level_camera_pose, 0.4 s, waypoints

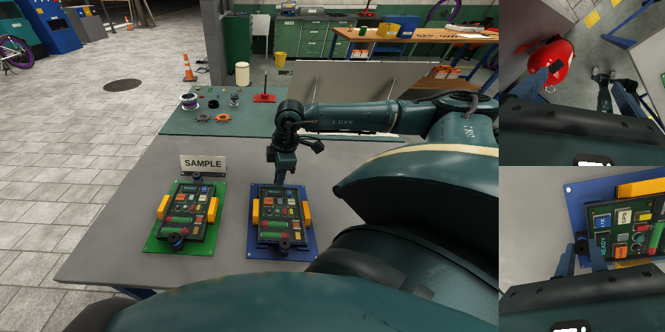R 92 421 386, 0 100 0, 3 0 -100, 24. L -568 242 -16, 0 100 0, 80 0 60, 110. Base. Head -37 44. Camera 479, 0 69 72, 100 0 0
R523605346500600500503500400024 L358560246500600500580500560110 B500500500 E500500

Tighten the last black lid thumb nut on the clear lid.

R523606346500600500503500400039
